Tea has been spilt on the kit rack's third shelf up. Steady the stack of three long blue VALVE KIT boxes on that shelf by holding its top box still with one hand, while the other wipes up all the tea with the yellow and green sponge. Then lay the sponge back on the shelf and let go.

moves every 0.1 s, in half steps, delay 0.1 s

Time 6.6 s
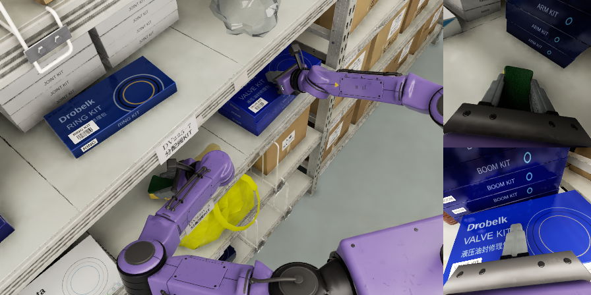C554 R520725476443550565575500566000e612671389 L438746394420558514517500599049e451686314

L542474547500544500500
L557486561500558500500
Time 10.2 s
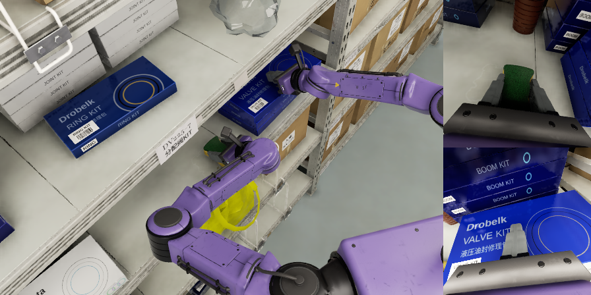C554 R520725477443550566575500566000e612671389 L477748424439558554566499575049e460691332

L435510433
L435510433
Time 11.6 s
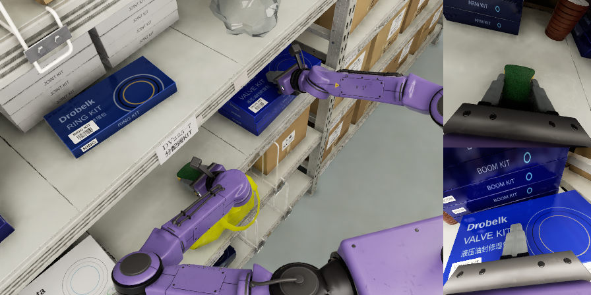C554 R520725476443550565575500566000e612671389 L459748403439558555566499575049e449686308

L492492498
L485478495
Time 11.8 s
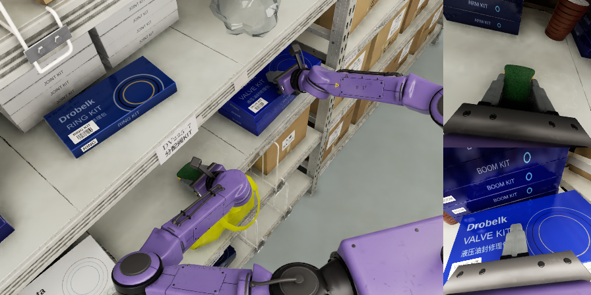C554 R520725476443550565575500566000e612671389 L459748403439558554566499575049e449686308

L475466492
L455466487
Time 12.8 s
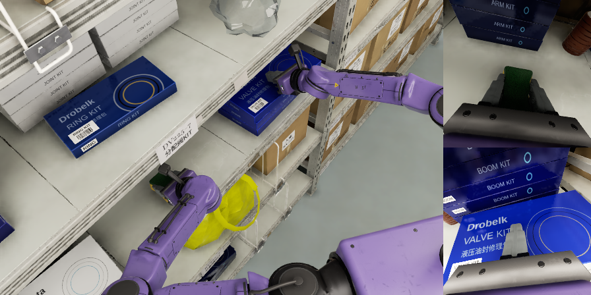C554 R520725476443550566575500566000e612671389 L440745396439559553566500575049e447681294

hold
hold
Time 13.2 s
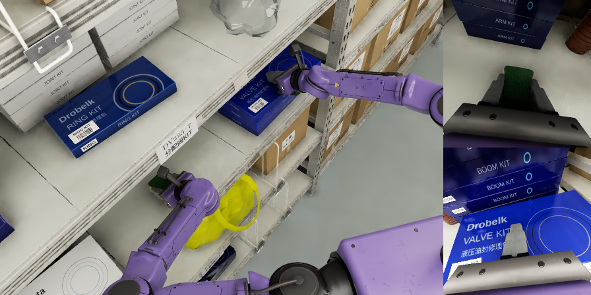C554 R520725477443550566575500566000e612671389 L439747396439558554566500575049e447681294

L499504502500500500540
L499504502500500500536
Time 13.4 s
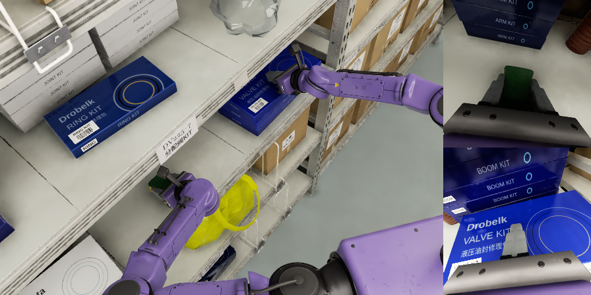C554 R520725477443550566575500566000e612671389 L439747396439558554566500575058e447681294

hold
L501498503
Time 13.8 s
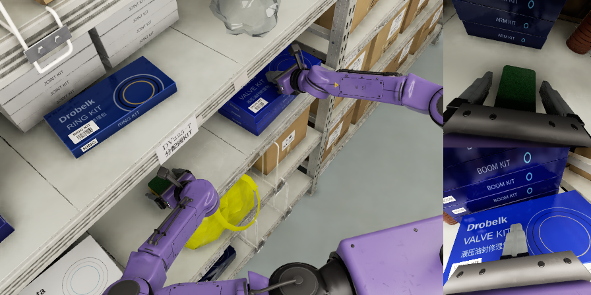C554 R520725477443550566575500566000e612671389 L439748396439558554566500575094e448681294

R521482475 L519466485
R537472460498500499531 L531448473
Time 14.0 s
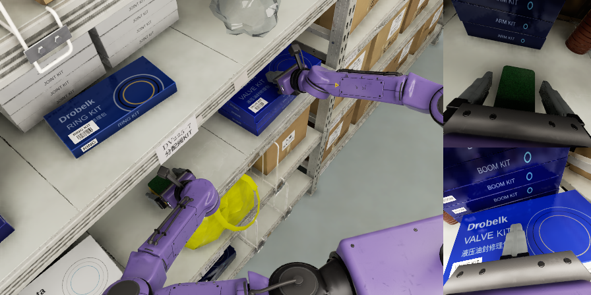C554 R520725476443550565575500566000e612670390 L439747395439558554566500575094e447681293

R560466436 L549434455
R572468415500500500540 L564430442
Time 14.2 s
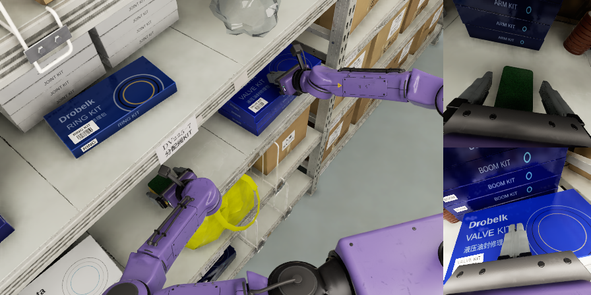C554 R522724474444551565575500566018e616666391 L441743394439558554566500575094e447680291

R575474410499500502532 L570438438
R567480417499498502536 L565450443
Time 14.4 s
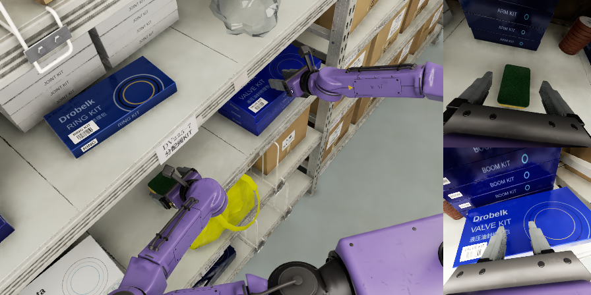C554 R528721468444551565576499566058e625661392 L445738390439558554566500575094e448679287

R550486438 L550464456
R533492458 L533478469
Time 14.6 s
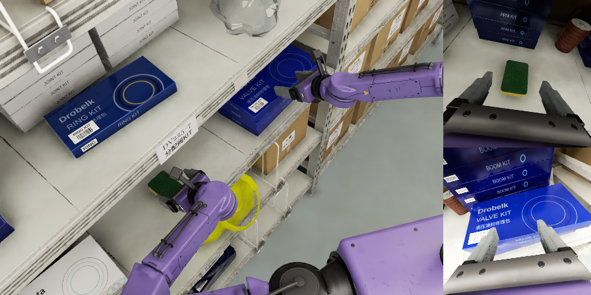C554 R534719461444551565576500566092e634657393 L451733385439558554566500575094e448678284

R518496476 L518488482
hold
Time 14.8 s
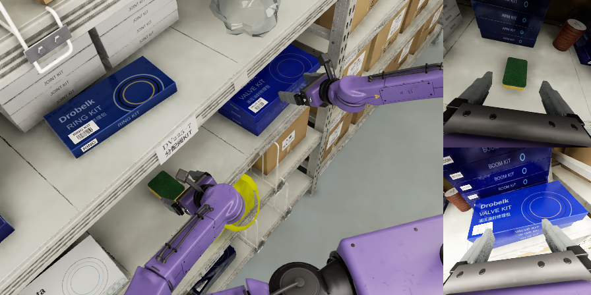C554 R537718457443551565575500566094e639656392 L455731382439558554566500575094e448677282

hold
hold
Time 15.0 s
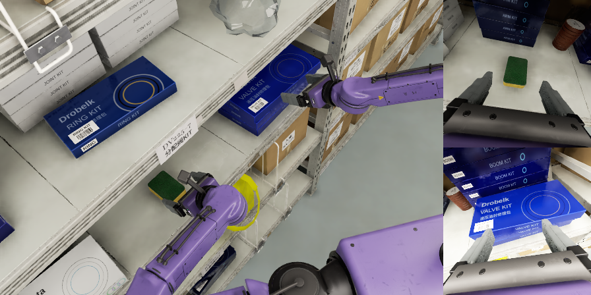C554 R538718456443551565575500566094e640655392 L456730381439558554566500575094e449677281

R500500500
hold
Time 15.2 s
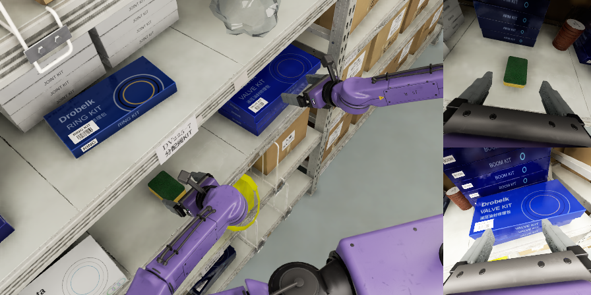C554 R538718456443551564575500566094e640655392 L456730381439558554566500575094e449677281

hold
hold
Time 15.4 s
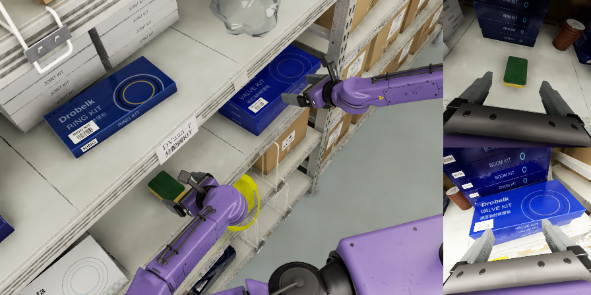C554 R538718456443551564575500566094e640655392 L456730381439558554566500575094e449677281

hold
hold
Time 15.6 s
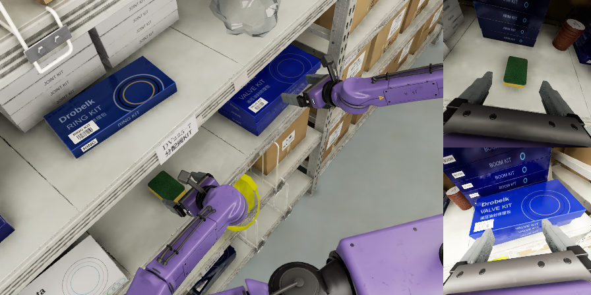C554 R538718456443551564575500566094e640655392 L456730381439558554566500575094e449677281

hold
hold
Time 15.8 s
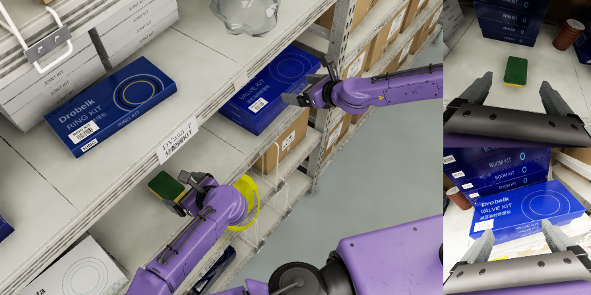C554 R538718456443551564575500566094e640655392 L456730381439558554566500575094e449677281

hold
hold
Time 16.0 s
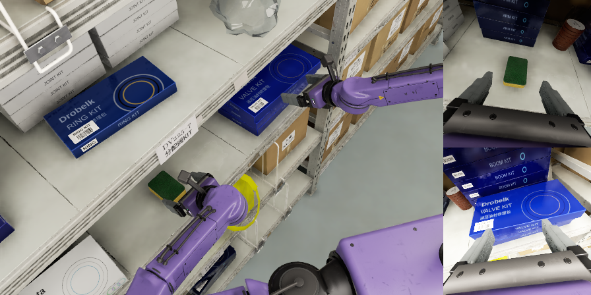C554 R538718456443551564575500566094e640655392 L456730381439558554566500575094e449677281

hold
hold
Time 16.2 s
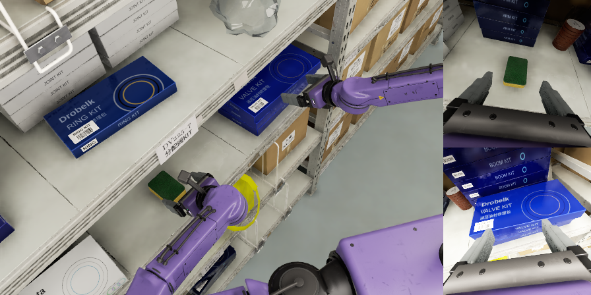C554 R538718456443551564575500566094e640655392 L456730381439558554566500575094e449677281

hold
hold
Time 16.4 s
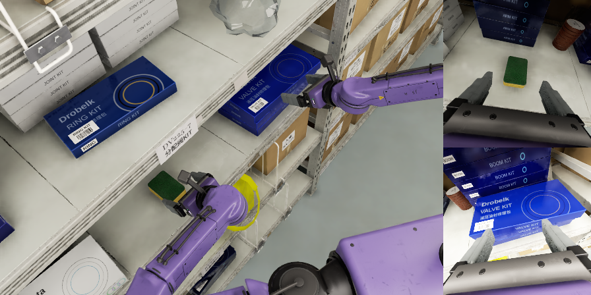C554 R538718456443551564575500566094e640655392 L456730381439558554566500575094e449677281

done
